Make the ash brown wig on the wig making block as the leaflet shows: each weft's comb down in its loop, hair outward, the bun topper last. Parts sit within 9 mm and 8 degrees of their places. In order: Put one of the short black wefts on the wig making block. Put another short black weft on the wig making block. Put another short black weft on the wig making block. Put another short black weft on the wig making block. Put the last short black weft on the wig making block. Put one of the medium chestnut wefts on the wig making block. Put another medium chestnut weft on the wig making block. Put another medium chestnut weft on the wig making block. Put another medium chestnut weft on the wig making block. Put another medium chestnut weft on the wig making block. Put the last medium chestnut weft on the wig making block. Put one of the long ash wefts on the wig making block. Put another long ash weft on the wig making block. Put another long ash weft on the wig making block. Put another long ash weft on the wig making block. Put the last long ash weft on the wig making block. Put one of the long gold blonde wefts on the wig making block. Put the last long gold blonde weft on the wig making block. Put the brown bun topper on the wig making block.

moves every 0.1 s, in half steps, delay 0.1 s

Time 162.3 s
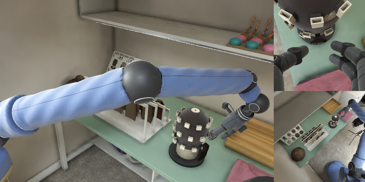C528 R602654444479591536584498554044t500466677i515532678m485532678e502560384

R466412550493468475500
R451424569493466477500
R441434583491464477500e459432539
R433448599491462479500e462438546
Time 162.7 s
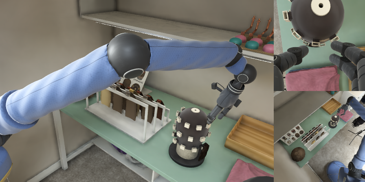C528 R594637456489596526567488573044t500466677i515532678m485532678e492543389

R429460602492462481500e468450550
R431480604494462483500
R430496606494462483500
R432510607496462485500
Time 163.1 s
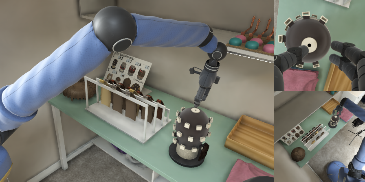C528 R580631479496598517541486590044t500466677i515532678m485532678e484532399

R432520607497462488500
R435526605497464488500e495496554
R435532605499466488500e495498558
R435536605501466488500
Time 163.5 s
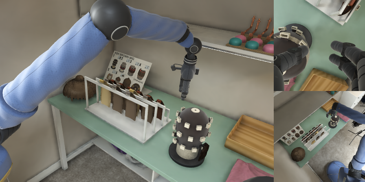C528 R566637503502599513513487598044t500466677i515532678m485532678e481529412

R437538601501466490500
R439540601501466490500
R443542602503466490500
R443544602505466493500e519534557
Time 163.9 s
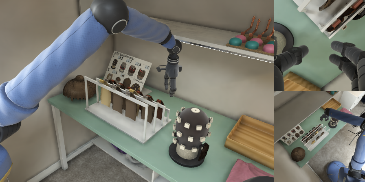C528 R553646526507599513486488598044t500466677i515532678m485532678e480530425

R445546602505468493500e523542559
R450548599505470495500
R454548593502472496500
R461544584502474496500e511544572
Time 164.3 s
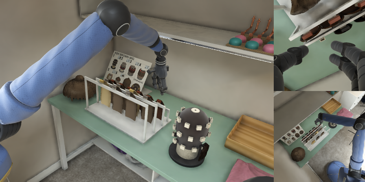C528 R541657548508598516463488592044t500466677i515532678m485532678e481536441

R467542571500478498500e517550560
R475536553500484500500
R478532544500488500500
R482522532498490500500
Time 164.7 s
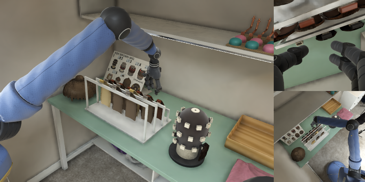C528 R535667563506599516449490585044t500466677i515532678m485532678e482543453

R486514518498494500500
R491506509
R496498501502498500500
R498496498
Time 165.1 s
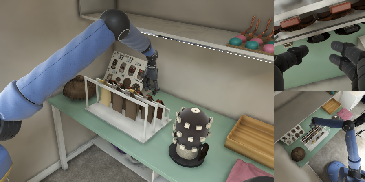C528 R532671567506599514446491584044t500466677i515532678m485532678e481544456

hold
hold
hold
R500496498
R500494498
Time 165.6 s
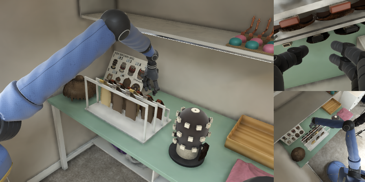C528 R532671567506599515445491583044t500466677i515532678m485532678e481544456

hold
hold
hold
R498512498t500501500i500499500
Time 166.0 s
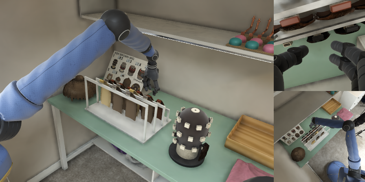C528 R533671567506599515445490583044t500466677i515532678m485532678e481544456

R498528498t500504499i500497500m500497500
R498536498t500501500i500499500m500500501
R498536498t500504499i500497499m500497499
R497530496t500501500i500498500m500498500
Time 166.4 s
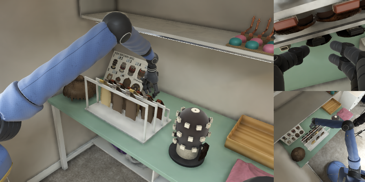C528 R533678568506599515445491583040t500468676i515531678m485531678e483548458

R497524496t500502500
R496516498t500504499i500497499m500496499
R498512500t500501500i500499500m500499500
Rt500499501i500500501
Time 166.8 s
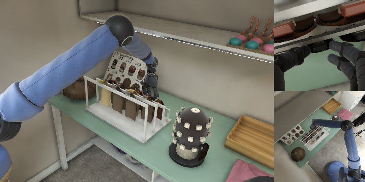C528 R533682567506599515446491583034t500471675i515528677m485528677e484550458

Rt500502501i500497501m500497501
Ri500496500
Rt500503501i500494500m500496501
Rt500504501i500495500m500495500
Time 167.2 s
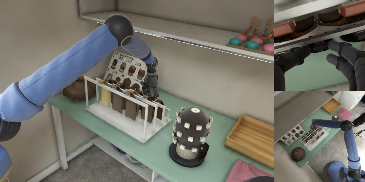C528 R533682567506599514446491583031t500471676i515525678m485525678e484550459

Ri500499500m500495500
Rt500505500i500500499
Rt500501499i500498499m500499499
Rt500503499i500494499m500498499
